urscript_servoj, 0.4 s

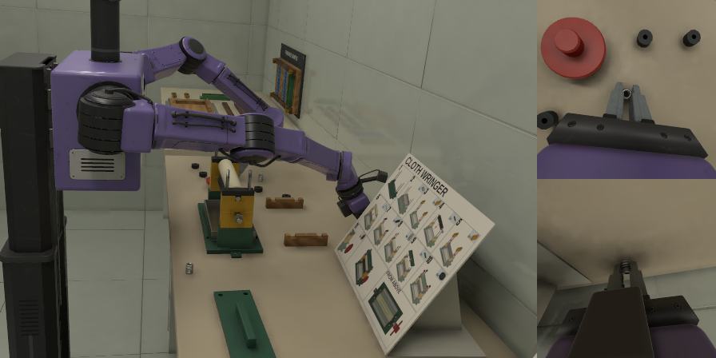R joints 86 -7 57 36 -79 -53 -111, 721 -5 22, 53 0 -85, 0 100 0, 16. L joints 111 52 29 76 -27 -101 37, 421 454 21, -52 0 -85, 0 100 -1, 16. Torso joints 754. Base. Camera 146 -1285 605, 21 92 -32, 98 -19 8
servoj([1.4955, -0.1257, 0.9965, 0.6287, -1.3758, -0.9336, -1.9337]) # right
rq_move(212) # right
servoj([1.9299, 0.9097, 0.5115, 1.3346, -0.4695, -1.7544, 0.6441]) # left
rq_move(213) # left
set_torso([0.754])
set_base([0.000, 0.000, 0.0000])

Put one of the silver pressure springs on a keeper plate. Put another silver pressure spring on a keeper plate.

servoj([1.5577, -0.0874, 0.9862, 0.7364, -1.3811, -0.9594, -1.8551]) # right
rq_move(255) # right
servoj([1.9791, 0.9404, 0.5237, 1.3799, -0.4703, -1.8097, 0.6980]) # left
rq_move(255) # left
set_torso([0.757])
set_base([0.000, 0.000, -0.0001])
